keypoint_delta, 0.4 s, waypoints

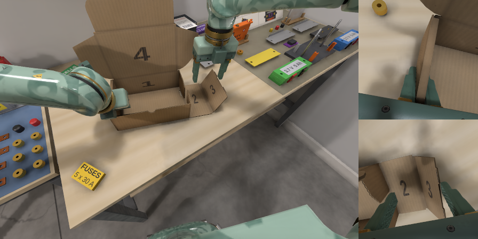R 93 328 397, -4 100 -1, 98 4 21, 77. L -204 383 315, -12 84 53, 97 0 23, 9. Base. Camera 409, 0 82 57, 100 0 0

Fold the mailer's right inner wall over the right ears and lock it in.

R570520514527493501401499474 L498514501495497505504498507 B500500500
